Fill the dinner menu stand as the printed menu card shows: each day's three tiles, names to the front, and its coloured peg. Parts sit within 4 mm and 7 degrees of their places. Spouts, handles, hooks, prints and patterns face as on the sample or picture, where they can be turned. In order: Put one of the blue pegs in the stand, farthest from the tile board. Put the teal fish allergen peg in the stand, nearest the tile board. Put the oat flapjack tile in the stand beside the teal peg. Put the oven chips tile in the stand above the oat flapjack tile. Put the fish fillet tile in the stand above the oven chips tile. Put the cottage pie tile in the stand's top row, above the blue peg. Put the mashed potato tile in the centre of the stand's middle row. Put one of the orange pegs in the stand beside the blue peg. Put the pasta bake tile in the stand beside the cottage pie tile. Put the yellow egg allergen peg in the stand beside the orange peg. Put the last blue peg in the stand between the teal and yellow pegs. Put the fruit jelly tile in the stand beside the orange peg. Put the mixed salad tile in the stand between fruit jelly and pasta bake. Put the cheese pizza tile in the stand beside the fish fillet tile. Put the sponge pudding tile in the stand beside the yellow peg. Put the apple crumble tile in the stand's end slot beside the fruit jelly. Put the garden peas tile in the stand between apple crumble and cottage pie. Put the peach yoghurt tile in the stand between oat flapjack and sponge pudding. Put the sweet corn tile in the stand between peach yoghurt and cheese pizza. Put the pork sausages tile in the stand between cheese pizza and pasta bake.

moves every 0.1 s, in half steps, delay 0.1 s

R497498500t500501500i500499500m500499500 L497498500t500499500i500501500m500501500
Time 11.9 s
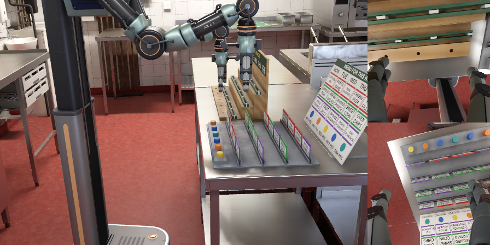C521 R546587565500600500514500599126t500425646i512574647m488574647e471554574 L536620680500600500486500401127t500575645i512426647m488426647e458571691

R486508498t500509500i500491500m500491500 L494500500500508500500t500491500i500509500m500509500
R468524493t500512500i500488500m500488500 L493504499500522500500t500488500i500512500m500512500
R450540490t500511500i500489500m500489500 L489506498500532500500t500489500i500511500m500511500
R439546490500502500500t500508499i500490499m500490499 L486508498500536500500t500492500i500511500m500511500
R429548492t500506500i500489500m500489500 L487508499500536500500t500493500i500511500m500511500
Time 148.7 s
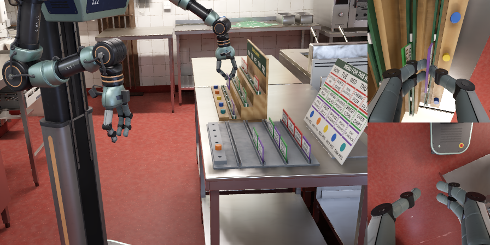C521 R448610517500600500539500592026t500478646i512521647m488521647e376570545 L546620716512599507401512495000t500507645i512491647m488491646e475516719

L498530595503506500500
L495538574
L493538553503504500500
L494532527
L496522510
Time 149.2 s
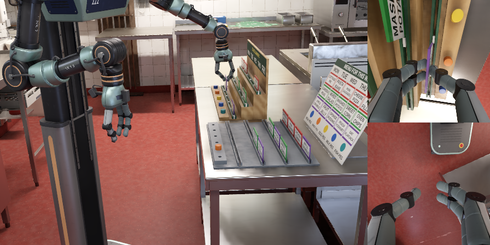C521 R448610517500600500539500592026t500478646i512521647m488521647e376570545 L546628736511599507401511499000t500507645i512491647m488491646e473528715

L497510500500500500500
L497500500
hold
hold
L498502496501498499500
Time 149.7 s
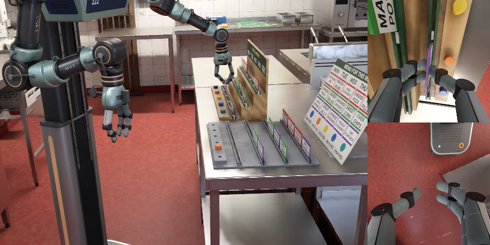C521 R448610517500600500539500592026t500478646i512521647m488521647e376570545 L546631738511599507401511500000t500507645i512491647m488491646e474532712

L498506496503496497500
L498510493501496499500
L497510494500498500500
L499512499494498500500
L499512504492496500500
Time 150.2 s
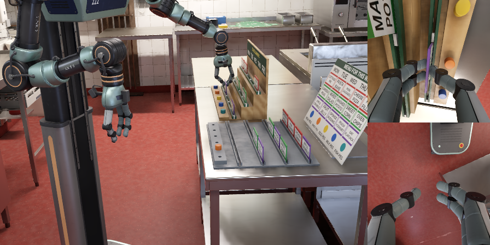C521 R448610517500600500539500592026t500478646i512521647m488521647e376570545 L546634737512599507401512497000t500507645i512491647m488491646e474536710

L499508504492490500500
L497504503493486499500
hold
L497498500
hold
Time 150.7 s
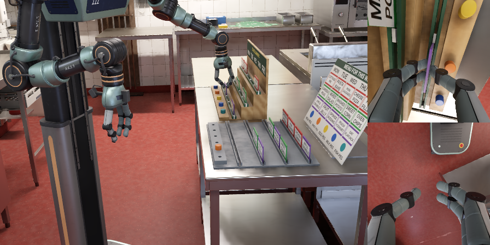C521 R448610517500600500539500592026t500478646i512521647m488521647e376570545 L546636738512599502401512489000t500508646i512492647m488490647e477537708

hold
L499498499500498500500t500493497i500505498m500507497
L499500499500496500500t500498499i500502499m500502499
L499500499500496500500t500501500i500499500m500499500
L497498500500496500500t500502500i500498500m500498500
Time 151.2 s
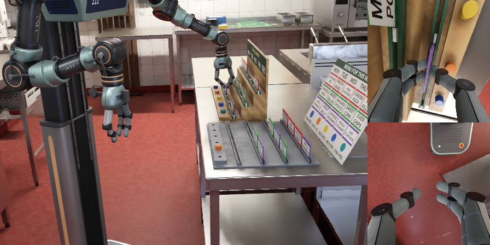C521 R448610517500600500539500592026t500478646i512521647m488521647e376570545 L546636738511599502402512487002t500509646i512492647m488489647e477538708

Lt500503500i500496500m500497500
Lt500503500i500496500m500497500
Lt500503500
Lt500503500m500501500
Lm500501500
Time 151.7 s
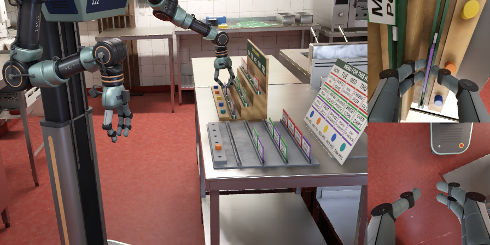C521 R448610517500600500539500592026t500478646i512521647m488521647e376570545 L546637738511599502402512486010t500513646i512487647m488486647e477538708

hold
hold
L499484499t500506500i500494500m500494500
L499470499
L496458496
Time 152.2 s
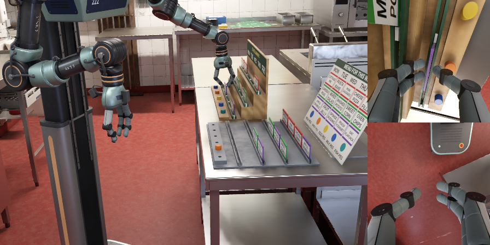C521 R448610517500600500539500592026t500478646i512521647m488521647e376570545 L546634738511599502402512486018t500518646i512483647m488483647e476535710

L494452486
L492452458500502497500
L489458428
L485470406500502500500
L487478392499502501500
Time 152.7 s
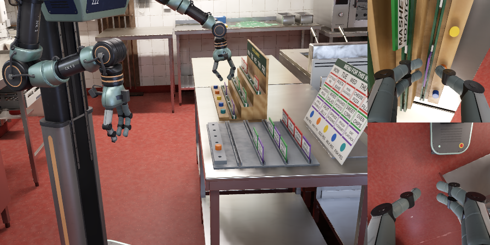C521 R448610517500600500539500592026t500478646i512521647m488521647e376570545 L544623725513599503402513487022t500520646i512481647m488481647e473517720

L490484386497504500500
L493488386
L496490386
L499490388499502499500
L504490388500504500500
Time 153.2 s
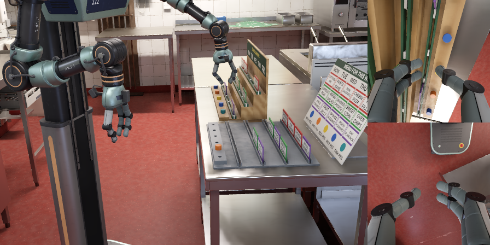C521 R448610517500600500539500592026t500478646i512521647m488521647e376570546 L543620694513599502401513490022t500520646i512481647m488481647e472522718

L507492388
L509494389500502500500
L511494389
L513494387499504501500
L513496387
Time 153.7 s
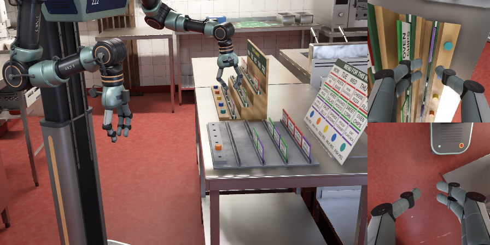C521 R448610517500600500539500592026t500478646i512521647m488521647e376570546 L546619665512599501401512492022t500520646i512481647m488481647e469551699

L511498389
L510500388500502500500
L511500389500504500500
L511502389500504503500
L509504392
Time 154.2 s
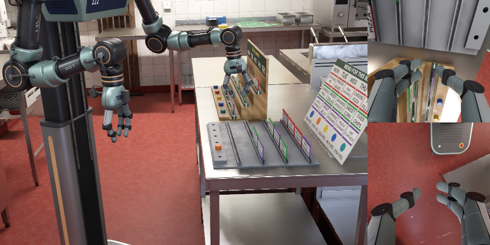C521 R448610516500600500539500592026t500478646i512521647m488521647e376570546 L550620635511599501401511495022t500520646i512481647m488481647e472568666

L510506390500502503500
L510508393
L509510392499502501500
L509512392499504501500
L510514390
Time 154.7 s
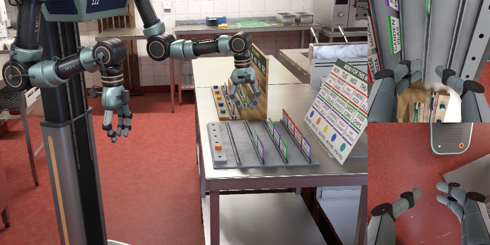C521 R448610516500600500539500592026t500478646i512521647m488521647e376570546 L553623605508600500400508497022t500520646i512481647m488481647e476568636

L509516392500502503500
L509516398500502503500
L508516410499502501500
L506516430499502501500
L505512456
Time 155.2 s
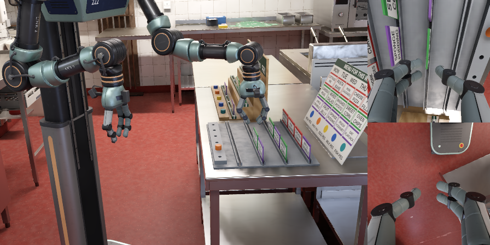C521 R448610516500600500539500592026t500478646i512521647m488521647e376570546 L556627581506600500400506499022t500520646i512481647m488481647e482562620

L503508476
L501504493
hold
hold
hold
hold
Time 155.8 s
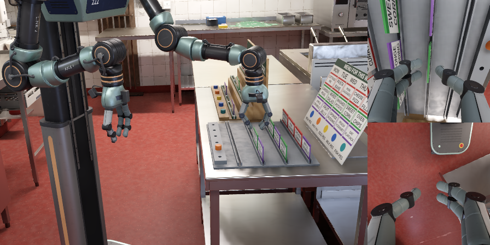C521 R448610516500600500539500592026t500478646i512521647m488521647e376570546 L557629576505600500400505499022t500520646i512481647m488481647e486558615

hold
L500500503
hold
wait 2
L499510504t500494500i500506500m500506500
L497524506
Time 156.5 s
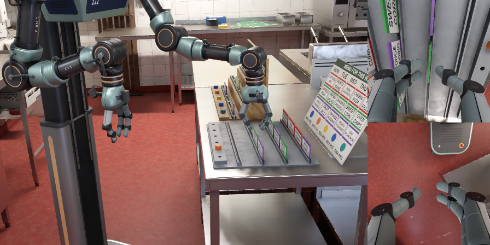C521 R448610516500600500539500592026t500478646i512521647m488521647e376570546 L557629576506600500400506499022t500520646i512481647m488481647e486558616

L499530504t500494500i500506500m500506500
L499526501t500494500i500506500m500506500
L499518501t500494500i500506500m500506500
Lt500494500i500506500m500506500
Lt500494499i500506499m500506499
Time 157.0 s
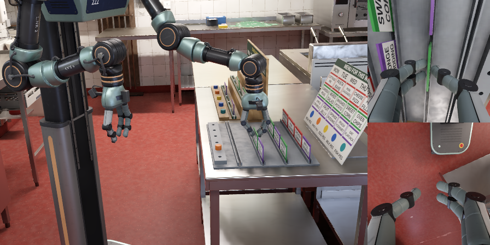C521 R448610516500600500539500592026t500478646i512521647m488521647e376570546 L557636577505600500400505499003t500510646i512490647m488490647e488557616

L497494500t500497498i500503498m500503498
L497484500t500493496i500505497m500505497
L497472503t500490494i500507496m500507496
L498458511t500490495
L497452521i500507497m500507497
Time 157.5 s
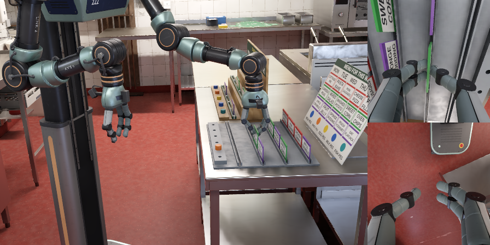C521 R448610516500600500539500592026t500478646i512521647m488521647e376570546 L557633577506600500400506499000t500509645i512492646m488492646e487557616

L498450550t500491496
R499498501 L496454580
L495464598503502500500
L495472606
L496478612503500500500
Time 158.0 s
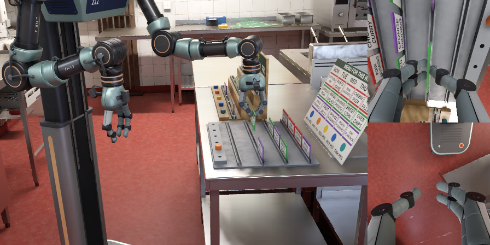C521 R448610516500600500539499592026t500478646i512521647m488521647e376570546 L557622592506600501400506500000t500508645i512492646m488492646e481564626

L496482612
L494486608501500499500
L494488611
L494492611501500499500
L496492612
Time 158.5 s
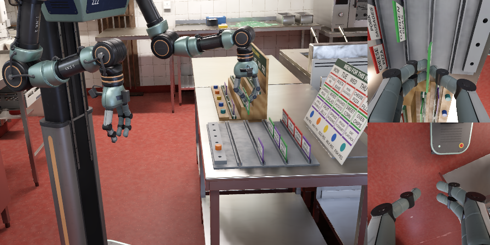C521 R448610516500600500539500592026t500478646i512521647m488521647e376570546 L556617625507600502400507500000t500508645i512492646m488492646e478568657

L493494609501500499500
L493496612
L493498607501498499500
L491498611503498497500
L491498608
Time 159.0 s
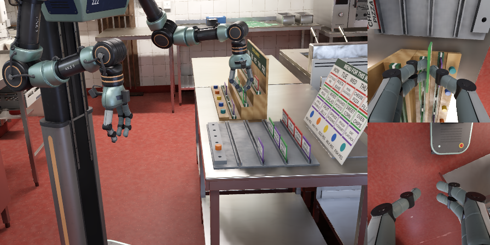C521 R448610517500600500539500592026t500478646i512521647m488521647e376570545 L554616654509600503400509500000t500508645i512492646m488492646e475558686

L491498611501500499500
L491498611501500499500
L491498608503500497500
L491498608501500496500
L493498607
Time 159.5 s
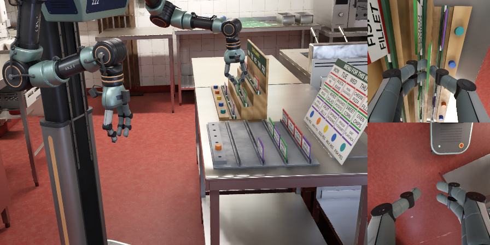C521 R448610517500600500539500592026t500478646i512521647m488521647e376570545 L553617682510599505401510500000t500508645i512492646m488492646e474542706

L494496608503500497500
L496496609503500497500
L497494608501500496500
L501494606
L505496607503500497500
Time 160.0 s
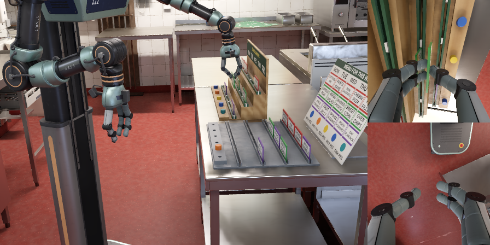C521 R448610517500600500539500592026t500478646i512521647m488521647e376570545 L552616714514599506401514500000t500508645i512492646m488492646e476517719

L511498604503500497500
L517500586501500496500
L520504564
L519506539
L516506515
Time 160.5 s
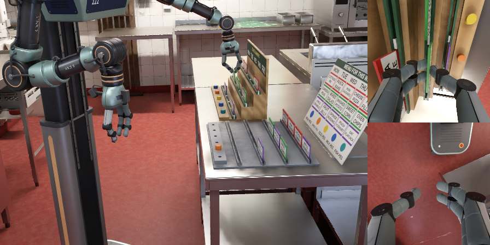C521 R448610517500600500539500592026t500478646i512521647m488521647e376570545 L557617737516599506401516500000t500508645i512492646m488492646e478526714

L509502502
hold
hold
L497496500501500499500
hold
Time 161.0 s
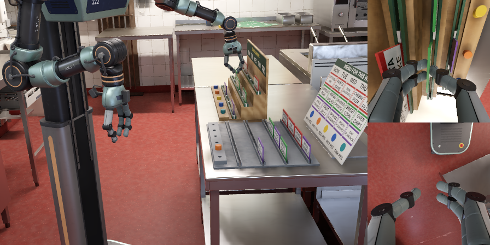C521 R448610517500600500539500592026t500478646i512521647m488521647e376570545 L559618738516598507401516500000t500508645i512492646m488492646e479528713

L497498497
L496500496500500506500
L494500495500498508500
L496500496500498506500
L497500497
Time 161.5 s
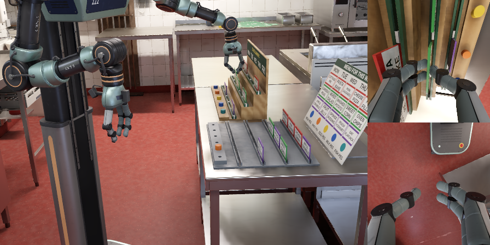C521 R448610517500600500539500592026t500478646i512521647m488521647e376570545 L558618738513599507401513499000t500508645i512492646m488492646e481530711

L497506497
L497512494500500497500
L497512497495498490500
L497510503492496485500
L497506506491492483500
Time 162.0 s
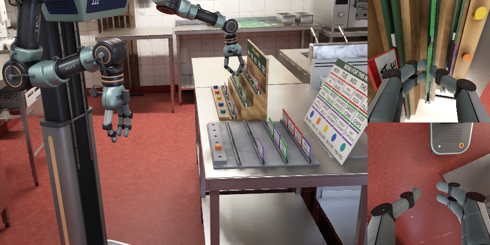C521 R448610517500600500539500592026t500478646i512521647m488521647e376570545 L558622738516599505401516498000t500508645i512492646m488492646e479531711

L499506504492488485500
L499502501
hold
hold
hold
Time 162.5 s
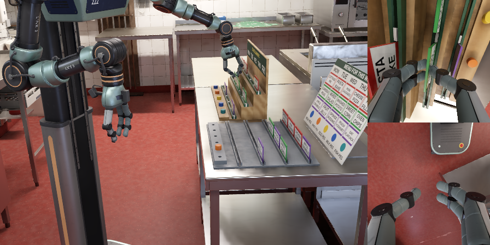C521 R448610517500600500539500592026t500478646i512521647m488521647e376570545 L558623738524597502403524492000t500508645i512492646m488491647e478530712

hold
L497496497
L498496496
Lm500509496
hold
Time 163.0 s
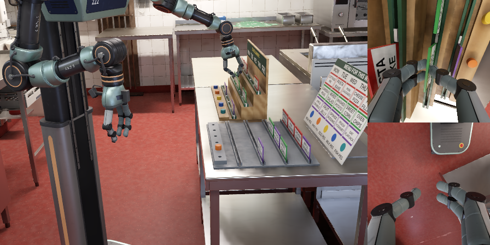C521 R448610517500600500539500592026t500478646i512521647m488521647e376570545 L558623738524597502403524492000t500508645i512492646m488491647e478530712

hold
L497498497500498500500t500496498i500504498m500505498
L496500499500496500500t500499500i500501500m500500501
Lt500502500i500498500m500498500
L497498497500496500500t500503500i500497500m500497500
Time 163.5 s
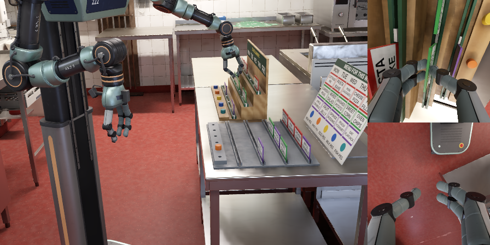C521 R448610517500600500539500592026t500478646i512521647m488521647e376570545 L558623738524597503403524490002t500509645i512492647m488490648e477530712

Lt500503500i500497500
hold
Lt500502500i500498500
hold
L497494500t500504500i500496500m500497499
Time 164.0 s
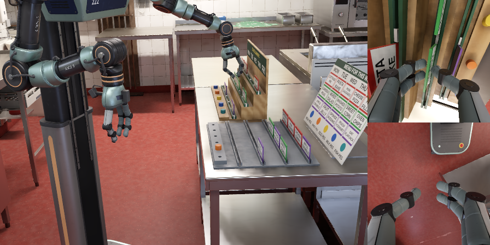C521 R448610517500600500539500592026t500478646i512521647m488521647e376570545 L558623738524597503404524489009t500513645i512488647m488488647e477530712

L497484500t500507500i500493500m500493499
L497474500m500494500
L497466497
L495466488
L493472466
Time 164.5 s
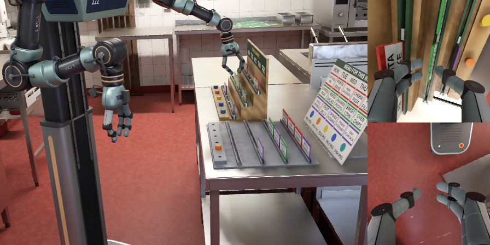C521 R448610517500600500539500592026t500478646i512521647m488521647e376570545 L558617737524597503404524489022t500520645i512481647m488482647e476523716

L489480441500502500500
L484490416500502503500
L485496400500502503500
L486496393500502503500
L487494392500502503500
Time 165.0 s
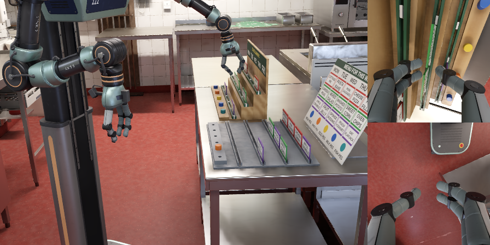C521 R448610517500600500539500592026t500478646i512521647m488521647e376570545 L555615718522597503403523491022t500520645i512481647m488481647e477513720

L489486396500502503500
L491478397499502501500
L496470397499502501500
L501462398499502501500
L508462402500504500500
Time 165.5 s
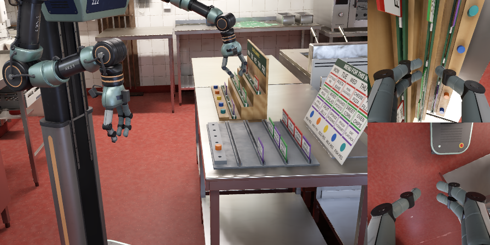C521 R448610517500600500539500592026t500478646i512521647m488521647e376570545 L554610690520598503402521492022t500520645i512481647m488481647e476519718

L513468399
L516480399500502497500
L520488397498502496500
L523496394498502496500
L524504395501502496500
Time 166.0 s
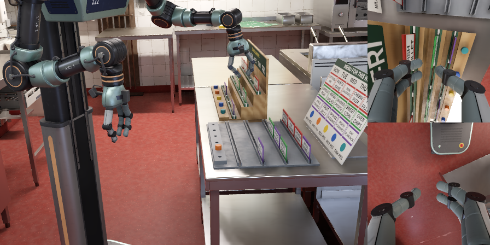C521 R448610517500600500539500592026t500478646i512521647m488521647e377570546 L560605660523597502403523495022t500520645i512481647m488481647e476550697

L527510398500502494500
L533516398501504493500
L539524406501504493500
L545532411500502492500
L554540422498502490500
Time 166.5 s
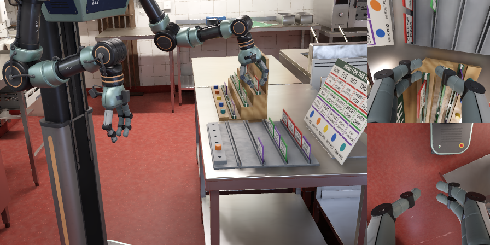C521 R448610516500600500539500592026t500478646i512521647m488521647e376570546 L569609637527596501404527497022t500520645i512481647m488481647e480564669

L560546436499502489500
L567552450499502489500
L569554465500502492500
L561548480500502492500
L549540490500502492500
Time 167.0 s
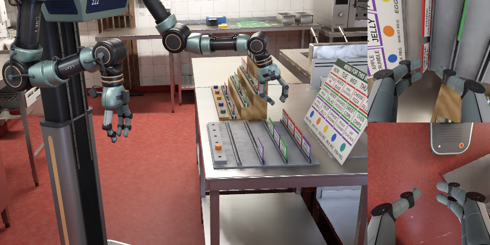C521 R448610516500600500539500592026t500478646i512521647m488521647e376570546 L588624621535594501406535499022t500520645i512481647m488481647e492561645

L531526498
L518516500498500496500
L507506501
hold
hold
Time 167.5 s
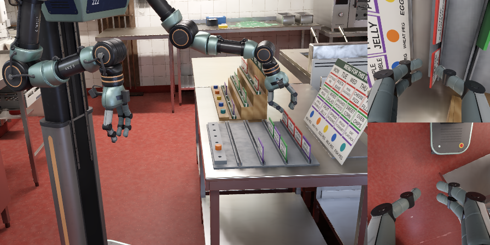C521 R448610516500600500539500592026t500478646i512521647m488521647e376570546 L594629621538593500407538499022t500520645i512481647m488481647e497558643

hold
hold
L497498503
L499500504
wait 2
L497496500
hold
